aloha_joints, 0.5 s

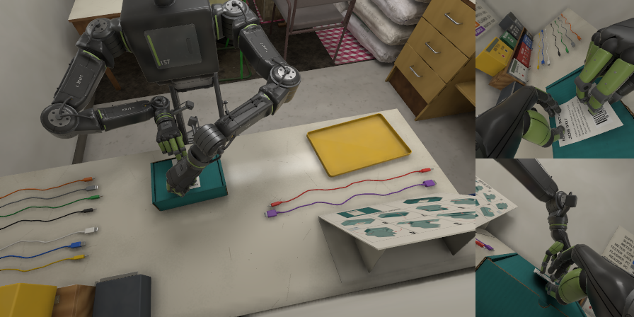R joints 76 29 -118 133 -30 -98 106, 436 -32 103, 77 16 -62, 60 14 78, 15, tips 15 31 124, 23 61 125, 5 61 126, -10 41 60, -22 40 55. L joints 81 20 -80 78 94 -60 -23, 526 -31 90, 0 -1 -100, -23 97 -1, 23, tips 15 -28 125, 24 -66 126, 6 -67 125, -10 -41 66, -21 -39 60. Torso joints 351. Base. Camera 870 105 755, -52 5 -85, 17 98 -5
[1.416, 0.350, -1.405, 1.366, 1.643, -1.040, -0.398, 0.24, 0.015, -0.028, 0.125, 0.024, -0.066, 0.126, 0.006, -0.067, 0.125, -0.010, -0.041, 0.066, -0.021, -0.039, 0.060, 1.334, 0.511, -2.066, 2.324, -0.522, -1.717, 1.841, 0.16, 0.015, 0.031, 0.124, 0.023, 0.061, 0.125, 0.005, 0.061, 0.126, -0.010, 0.041, 0.060, -0.022, 0.040, 0.055, 0.351, 0.000, 0.000, 0.000]

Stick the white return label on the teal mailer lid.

[1.398, 0.352, -1.411, 1.364, 1.638, -1.027, -0.409, 0.26, 0.014, -0.027, 0.125, 0.024, -0.066, 0.126, 0.006, -0.068, 0.126, -0.010, -0.041, 0.066, -0.021, -0.039, 0.059, 1.335, 0.516, -2.065, 2.320, -0.520, -1.709, 1.845, 0.18, 0.016, 0.030, 0.124, 0.024, 0.061, 0.125, 0.007, 0.061, 0.125, -0.010, 0.041, 0.064, -0.022, 0.040, 0.058, 0.350, 0.000, 0.000, 0.000]
